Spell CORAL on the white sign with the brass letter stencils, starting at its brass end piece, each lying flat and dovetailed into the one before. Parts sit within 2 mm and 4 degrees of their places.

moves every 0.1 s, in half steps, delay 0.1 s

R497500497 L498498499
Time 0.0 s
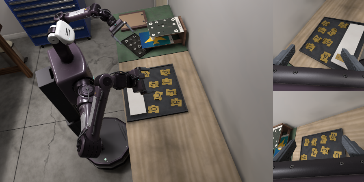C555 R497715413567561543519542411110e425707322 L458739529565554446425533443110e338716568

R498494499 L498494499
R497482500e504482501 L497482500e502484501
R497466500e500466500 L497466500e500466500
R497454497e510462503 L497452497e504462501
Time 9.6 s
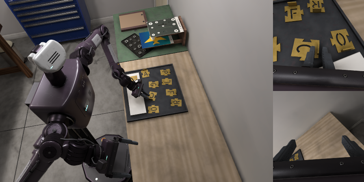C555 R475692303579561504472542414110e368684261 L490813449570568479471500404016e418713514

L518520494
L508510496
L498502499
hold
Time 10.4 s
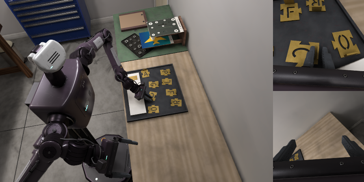C555 R475692303579561504472542414110e368684261 L494818447570568479472500404016e421718512

hold
hold
hold
hold
L500470503500496500500
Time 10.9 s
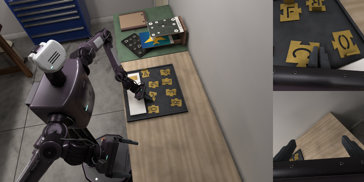C555 R475692303579561504472542414110e368684261 L494818447570568479472500404003e421718512

L506444508500490500500
L521442522501470498500
L525456536501452498500
L520470548501444498500
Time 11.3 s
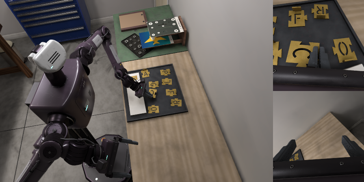C555 R475692303579561504472542414110e368684261 L496810450572568487483500402003e420714514

L511484553503442500500
L501492555503442500500
L496496556503442500500
L487498554503442500500
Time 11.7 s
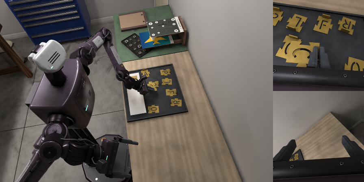C555 R475692303579561504472542414110e368684261 L499805461570568520526501403003e421717512

L481498549502442501500
L475498547502442501500
L469498547502442501500
L462500544502442501500
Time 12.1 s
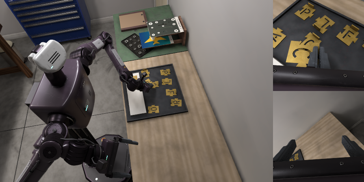C555 R475692303579561504472542414110e368684261 L496805472555568548565502424003e420725510

L455498543502442501500
L451496538503442500500
L447498537502442501500
L441498532502442501500
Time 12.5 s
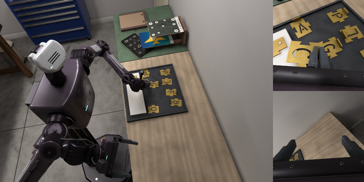C555 R475692303579561504472542414110e368684261 L486806481527568568591503460003e412737504

L436502528502442501500
L437512523502448501500
L441522519500456503500
L463528511502474501500
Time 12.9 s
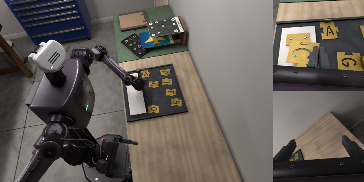C555 R475692303579561504472542414110e368684261 L473807487496568573600504502003e408743500

L488528506
L497518503500500500500
hold
hold
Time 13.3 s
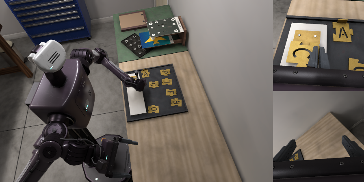C555 R475692303579561504472542414110e368684261 L469813489487568572599505514003e406746498

hold
L500502500499500502500
L501506498
L500504500
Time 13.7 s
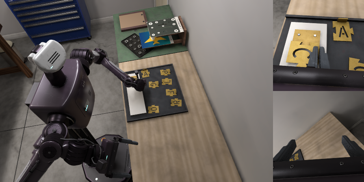C555 R475692303579561504472542414110e368684261 L469813489486568572599505514003e406746497

L497502500
L496502502500500497500
L496502502499500494500
L496502502501500493500
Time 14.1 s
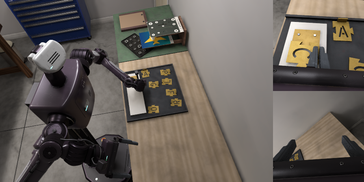C555 R475693303579561504472542414110e368684261 L469813489487568572599505514003e406746497

L496504502501500493500
L497504500498500496500
hold
hold
hold
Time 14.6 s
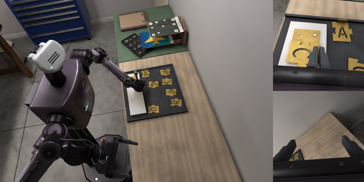C555 R475693303579561504472542414110e368684261 L469813489489568573599501514003e406745498

hold
L500500500497500503500
L500496500496500507500
L500494500
L498494499
hold
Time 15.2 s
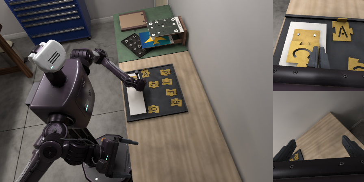C555 R475692303579561504472542414110e368684261 L469813489487568572599505514003e406746497

hold
L497498500499500502500
hold
hold
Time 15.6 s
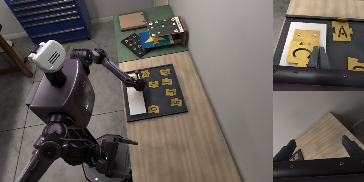C555 R475692303579561504472542414110e368684261 L469813489487569572599505514003e406746497

L500502500502500501500
L499504502
L499504502
L497502500
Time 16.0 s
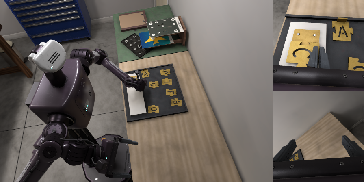C555 R475692303579561504472542414110e368684261 L469813489486568572599506514003e406747497

L496500502
L493500502
L496500502501500496500
L497500500502500494500
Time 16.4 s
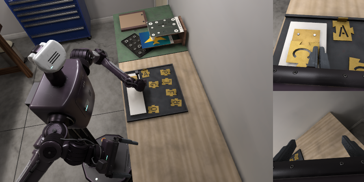C555 R475692303579561504472542414110e368684261 L469814489486568572599506514003e406747497

L497500500501500496500
L497502500499500494500
hold
L500500500
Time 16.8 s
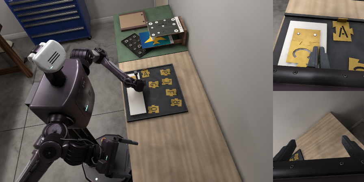C555 R475692303579561504472542414110e368684261 L469814489489568572599501514003e406745498

L500500500500500500500
hold
hold
L499498502
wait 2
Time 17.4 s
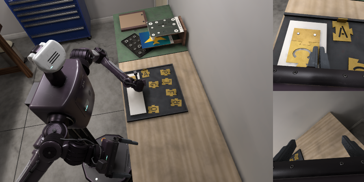C555 R475692303579561504472542414110e368684261 L469814489490568572599500513003e406745498

hold
L497500500500500500513
hold
hold
hold
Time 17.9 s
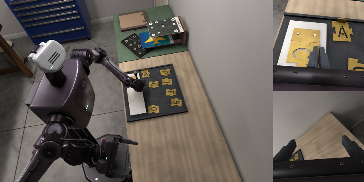C555 R475692303579561504472542414110e368684261 L469814489490568573599500514003e406745498

hold
hold
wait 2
L507472498500508500500
L516450493500518500500
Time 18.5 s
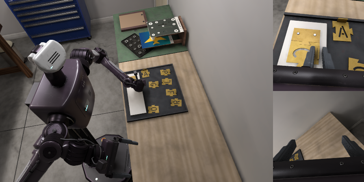C555 R475692303579561504472542414110e368684261 L469814489490568572599500514016e406745498

L531460487500536500500
L545480483498550499500
L550494479498558499500
L549500475500560500500
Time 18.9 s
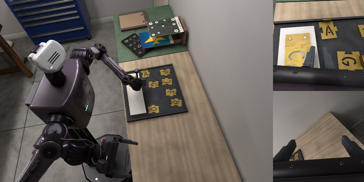C555 R475692303579561504472542414110e368684261 L476806486509568572599500488016e407740503

L546500473500560500500
L544500471497558500500
L540500470497558500500
L534500468497558500500
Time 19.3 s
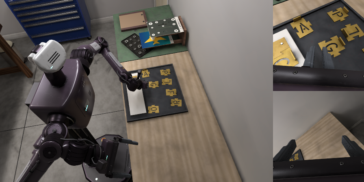C555 R475692303579561504472542414110e368684261 L486807480539569561584500446016e412730509

L528500469497558500500
L527502467499558502500
L522502466500558500500
L518500463500558500500
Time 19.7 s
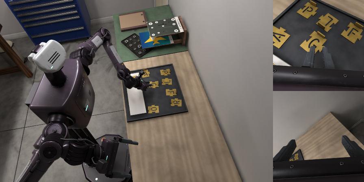C555 R475692303579561504472542414110e368684261 L494807473561570538552500415016e419716513

L516500461499560502500
L513500462499560502500
L509500461499560502500
L507500459497560500500
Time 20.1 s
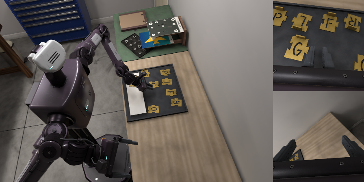C555 R475692303580561504472542414110e368684261 L498807465571570507510501400016e417710515

L503500461498558499500
L497500459500558500500
L494500459499560502500
L492500460499560502500
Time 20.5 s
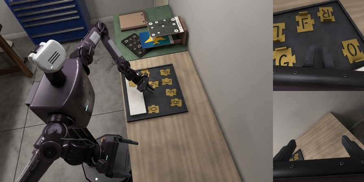C555 R475692303579561504472542414110e368684261 L499807456567570476465500406016e416706516

L487498459500558500500
L484498456500558500500
L480500458502560501500
L478500461502560501500
